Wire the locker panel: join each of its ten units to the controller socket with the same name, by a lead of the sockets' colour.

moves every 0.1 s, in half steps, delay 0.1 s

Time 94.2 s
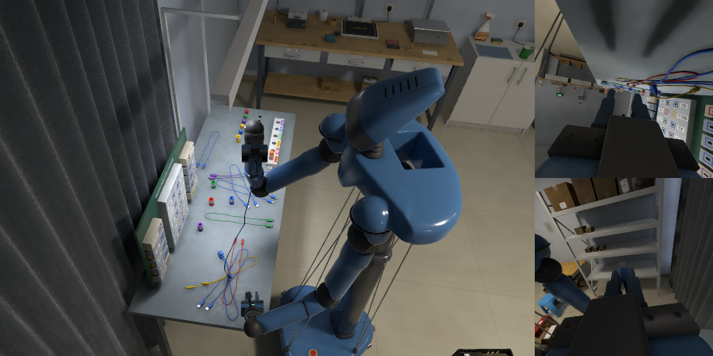C545 R502743494505510401400500495015e508817552 L502905469496550587400501495032e577848440

hold
hold
hold
hold
hold
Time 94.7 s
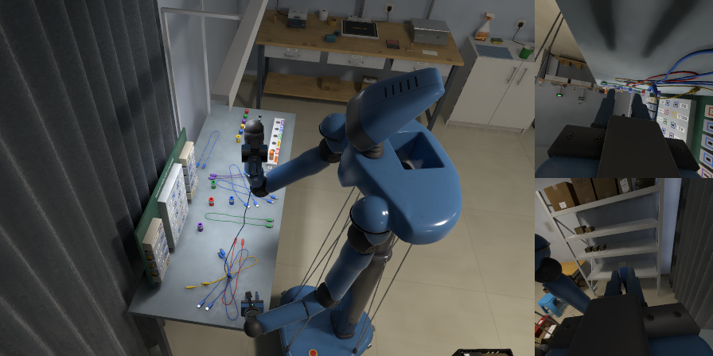C545 R501743494505510401400500495015e508817552 L502905469496550586400500495032e577848441

hold
hold
hold
hold
hold
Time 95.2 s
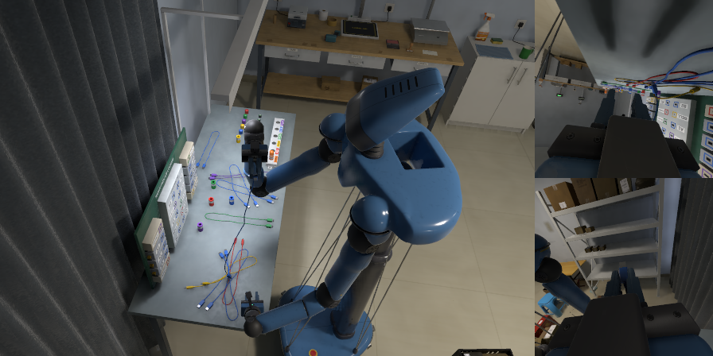C545 R501743494505510401400500495015e508817552 L502905469496550586400500495032e577848441

hold
hold
hold
hold
R489498499501508502500
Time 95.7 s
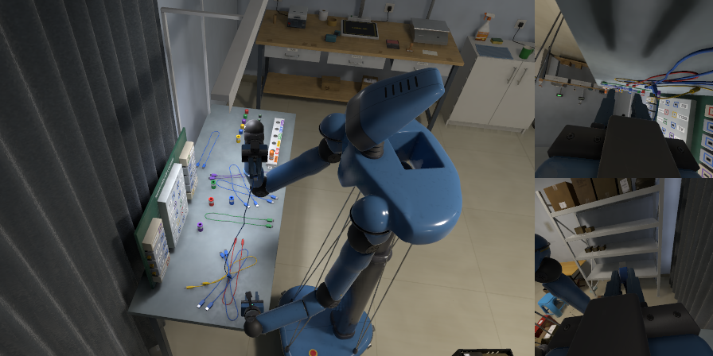C545 R501743494505510401400500495015e508817552 L502905469496550586400500495032e577848441

R477496499501518504500
R460492499502534508500
R444488500502548508500
R434484503500554506500
R433480508497554505500
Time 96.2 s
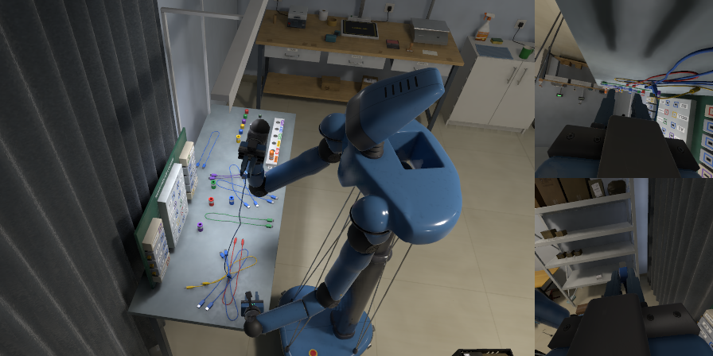C545 R491741494476511404403495524015e507815551 L502905470496550586400500495032e577848441

R432478510495554504500
R434476511492554502500
R438474515487552500500
R439472518487552498500
R441470520486552496500
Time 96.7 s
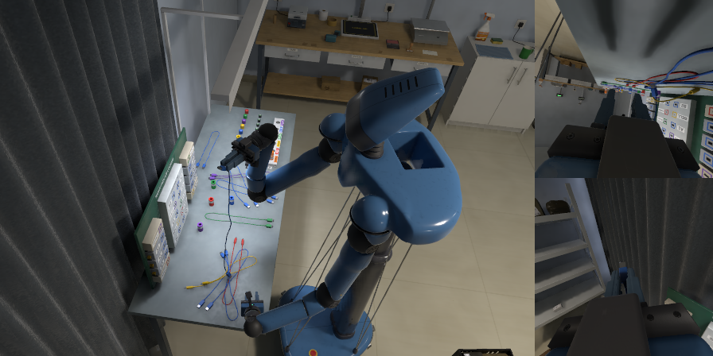C545 R473735497432504426426498568015e506813541 L502905469496550586400500495032e577848441

R444470523484550494500
R445470525484550494500
R448468528484552494500
R452470533483556493500
R455472537484558490500
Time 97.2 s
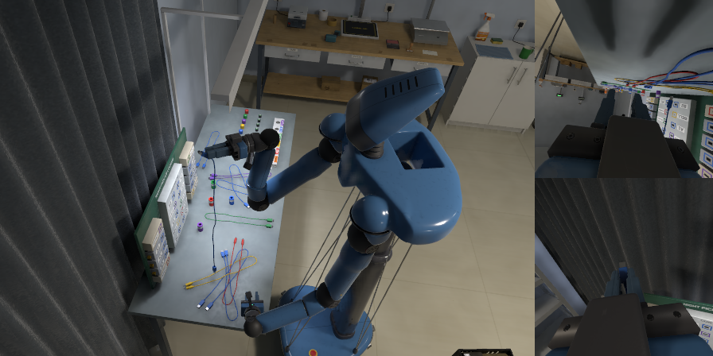C545 R458727505406500466466513593015e506807524 L502905470496550586400500495032e577848441

R460478539486558489500
R467488537490560488500
R478506532495564485500
R490522524499564482500
R506536513505564482500
